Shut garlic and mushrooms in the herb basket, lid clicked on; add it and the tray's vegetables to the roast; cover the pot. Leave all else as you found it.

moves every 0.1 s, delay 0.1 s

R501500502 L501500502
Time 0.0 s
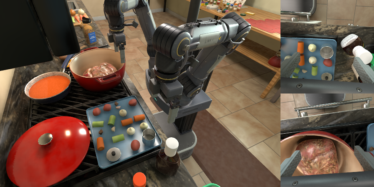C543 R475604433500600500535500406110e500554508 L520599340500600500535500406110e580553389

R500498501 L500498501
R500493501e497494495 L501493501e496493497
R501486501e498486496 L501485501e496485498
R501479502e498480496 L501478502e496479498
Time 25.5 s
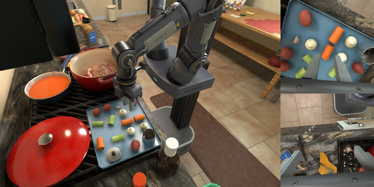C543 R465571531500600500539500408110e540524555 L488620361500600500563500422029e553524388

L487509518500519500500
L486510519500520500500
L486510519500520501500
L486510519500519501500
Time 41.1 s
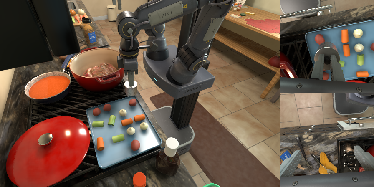C543 R465571531500600500539500408110e540524555 L490602382500600500514500401012e565521393

L479486551500497501500
L479486551501497500500
L479487550
L479487551500498500500e472504499
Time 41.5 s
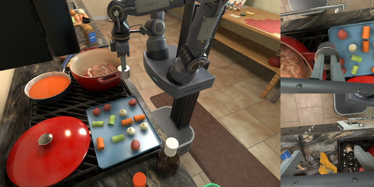C543 R465571531500600500539500408110e540524555 L481596402500600500517500402012e558521394

L479487551500498501500
L479489550500497500500
L480492549500498500500
L482497545500498500500
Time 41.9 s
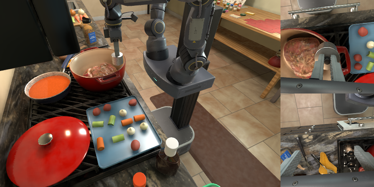C543 R465571531500600500539500408110e540524555 L473592423500600499521499402012e546522397

L486505536
L489512527
L494511515
L499504506500499501500
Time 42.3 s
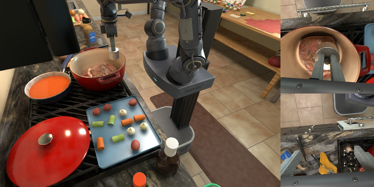C543 R465571531500600500539500408110e540524555 L468595434500600499522499402012e537524400

hold
L501499501500500500500
L500500501
hold
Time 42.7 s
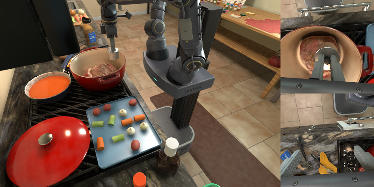C543 R465571531500600500539500408110e540524555 L468595434500600500522500403012e537524400

hold
hold
L489502509500503500500
L476506517500508500500
L466509524500512500500
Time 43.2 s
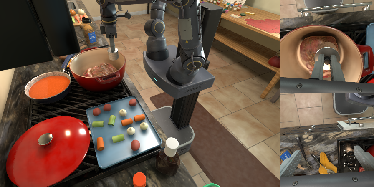C543 R465571531500600500539500408110e540524555 L465596436500600500519500402012e532525402

L461510527500515501500
L459510528500517501500
L460511527500518501500
L462517526500518501500
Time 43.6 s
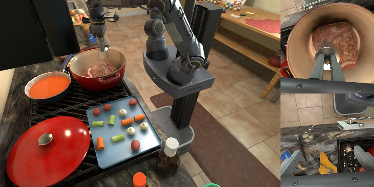C543 R465571531500600500539500408110e540524555 L449600446500600500497500400012e515534410

L466525524500518500500
L474534518500517500500
L484539511500515501500
L493538505500512501500
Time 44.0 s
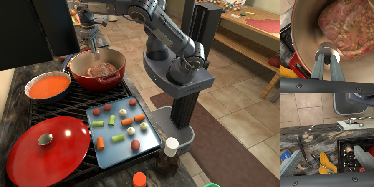C543 R465571531500600500539500408110e540524555 L436611454501600500472500404012e502544416

L499534502500508501500
L501529501500505500500
L501523501
L501512501
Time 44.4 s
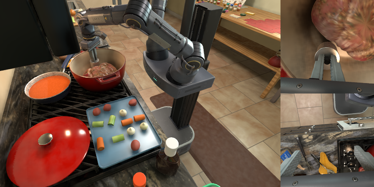C543 R465571531500600500539500408110e540524555 L435625455500600500462500407012e499548415

L501504502
hold
hold
L501500502500500500538
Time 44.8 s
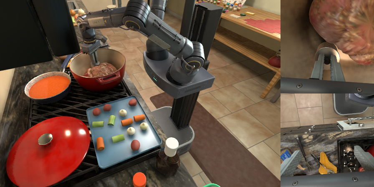C543 R465571531500600500539500408110e540524555 L435627455500600500462500407012e499548415

Le497505496
hold
hold
hold
hold
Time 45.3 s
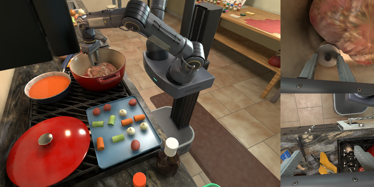C543 R465571531500600500539500408110e540524555 L435627455500600500462500407050e499549415

L501492500
L502479498
L506467492
L512463483500499500500
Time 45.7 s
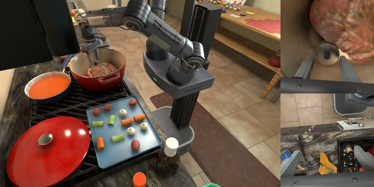C543 R465571531500600500539500408110e540524555 L435622454500600500462500407050e502546414

L517467472
L522473463500499500500
L525482457499499500500
L526490455
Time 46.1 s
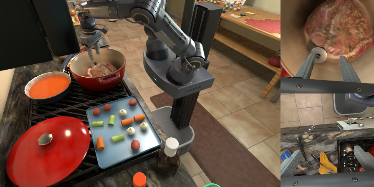C543 R465571531500600500539500408110e540524555 L442609441500600500463500407050e513537404

L527496454500498500500
L527499454e530491471
L527500455e529494474
L527500454499499499500
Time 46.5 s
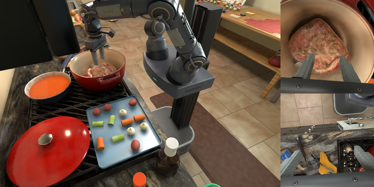C543 R465571531500600500539500408110e540524555 L453607422499600501465500406050e527532392

L528499454499498499500
L527499454
L526500455500499500500
L527501454500498500500
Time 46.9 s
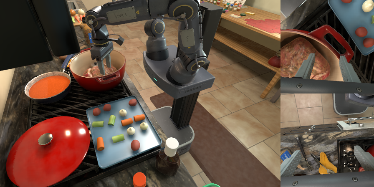C543 R465571531500600500539500408110e540524555 L464607402500600500467500406050e540529386

L528503454
L527507455
L525514458499499500500
L523523461
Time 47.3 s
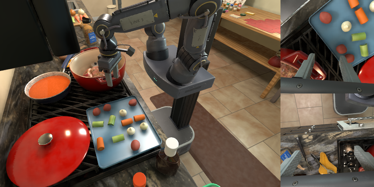C543 R465571531500600500539500408110e540524555 L474609382500600500469500405050e551527384

L519530468500499500500
L514534478500499499500
L508533487
L505532494499499500500
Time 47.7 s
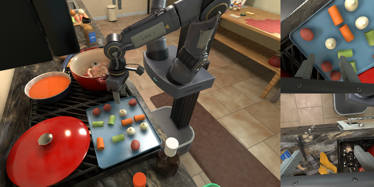C543 R465571531500600500539500408110e540524555 L481622370500600500470500405050e551529380

L502523498
L502511501
hold
hold
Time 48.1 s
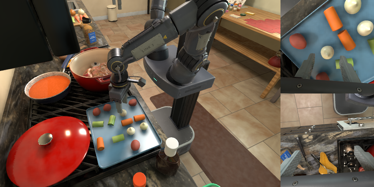C543 R465571531500600500539500408110e540524555 L482630369500600500471500404050e550531379

hold
L500508501
L499517501e491510489
L500522501
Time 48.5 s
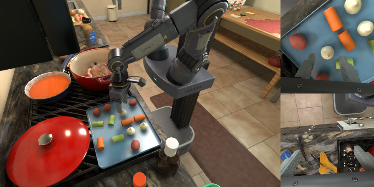C543 R465571531500600500539500408110e540524555 L482632368500600500471500404050e548532377

L501520501
L501516501
L500512501
L500507502
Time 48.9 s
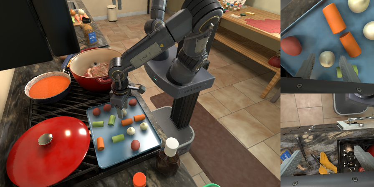C543 R465571531500600500539500408110e540524555 L482640368500600500471500404050e545535375

hold
L501500502
hold
L501499501500500500480
hold
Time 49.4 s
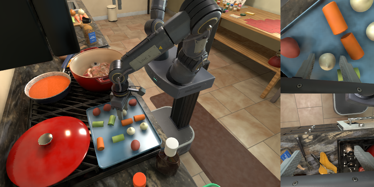C543 R465571531500600500539500408110e540524555 L482641368500600500471500404050e545535375

hold
hold
hold
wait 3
L500485503500501500496
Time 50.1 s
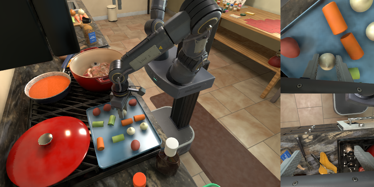C543 R465571531500600500539500408110e540524555 L482641368500600500471500404033e545535374

L499468505500502500500
L496454509500506500500
L492452515500510500500
L487451524500514500500
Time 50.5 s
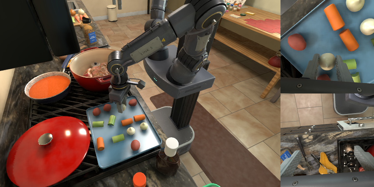C543 R465571531500600500539500408110e540524555 L481628371500600500465500406033e550530379

L484456531500516500500
L479461538500517500500
L477468542500518500500
L474475546500519500500
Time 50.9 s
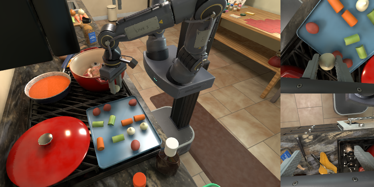C543 R465571531500600500539500408110e540524555 L473610383500600500445500417033e548528383

L473483548500519500500
L472494550500519500500
L473507548500518500500
L478524540500517500500e463517500
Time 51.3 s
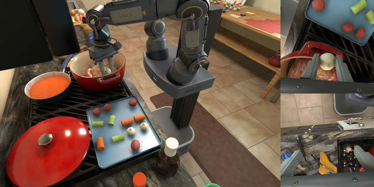C543 R465571531500600500539500408110e540524555 L462605403500600500424500435033e535531386

L483540531500517500500
L490549519500515501500
L496549510500513501500
L500545504500509501500
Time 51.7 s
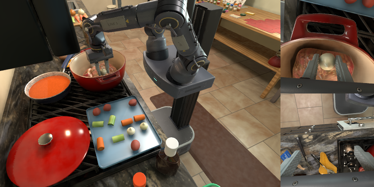C543 R465571531500600500539500408110e540524555 L455621414500600500411500454033e523538385

L500540502500506500500
L500532501500503500500
L500525502
L500515502
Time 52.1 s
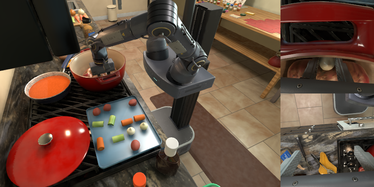C543 R465571531500600500539500408110e540524555 L456637414500600500408500461033e518543384

hold
hold
hold
L499498503500500501521
hold
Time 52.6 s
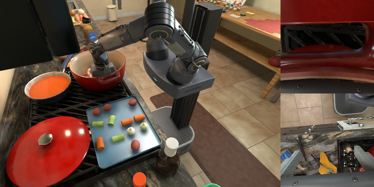C543 R465571531500600500539500408110e540524555 L456640414500600500408500461033e518544384

hold
hold
hold
hold
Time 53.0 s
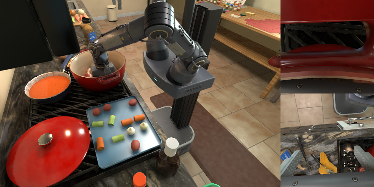C543 R465571531500600500539500408110e540524555 L455639414500600500408500462041e518543384

L500498501500499500500
hold
L501496501
L501484502
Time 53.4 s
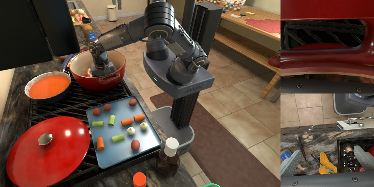C543 R465571531500600500539500408110e540524555 L455639414500600500408500461054e518543384

L501470502
L501456501
L502449499
L504446493e518489498
